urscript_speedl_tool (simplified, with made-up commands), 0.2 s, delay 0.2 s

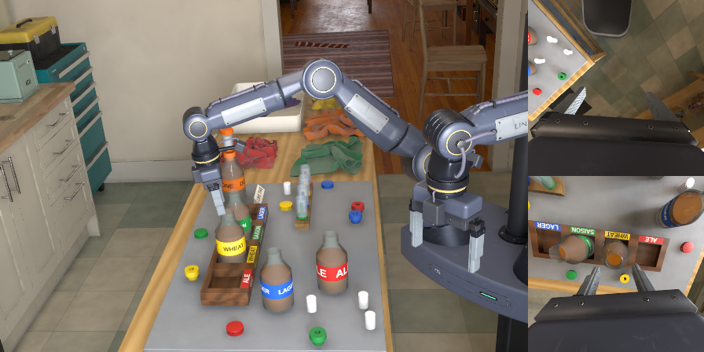R -177 762 1448, 13 99 1, 10 0 -99, 58. L 264 640 972, 0 100 0, 63 0 -78, 110. Base. Camera 1829, -4 43 90, 100 9 0

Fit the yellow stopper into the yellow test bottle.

right: speedl(in_tool([-0.153, 0.053, 0.160, -0.01, -0.34, 0.55]), a=5)
right: rq_move(121)
left: speedl(in_tool([0.000, 0.000, 0.000, 0.00, 0.00, 0.00]), a=5)
left: rq_move(0)
set_base([0.000, 0.000, 0.00])
